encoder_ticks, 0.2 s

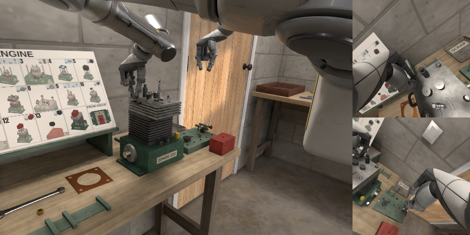R joints 110 81 -109 134 61 -58 87, 592 -247 352, 0 0 -100, 100 -1 0, 11, tips 15 31 134, 16 70 135, 7 47 80, -11 44 71. L joints 92 40 -92 105 54 -70 96, 697 16 255, 0 -1 -100, -100 -1 0, 1, tips 17 -38 134, 17 -63 135, 7 -48 72, -11 -45 63. Torso joints 692. Base. Camera 42 512 422, 64 -71 -29, -73 -68 6
3297,2970,810,3576,2746,1384,3035,11,15,31,134,16,70,135,7,47,80,-11,44,71,3094,2507,998,3247,2668,1255,3141,1,17,-38,134,17,-63,135,7,-48,72,-11,-45,63,692,0,0,2048

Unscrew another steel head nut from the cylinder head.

3297,2969,810,3575,2746,1384,3035,11,15,32,134,16,69,135,7,47,80,-11,44,71,3116,2425,1006,3184,2743,1059,3382,0,18,-49,131,18,-56,132,7,-48,69,-11,-45,61,691,0,0,2048
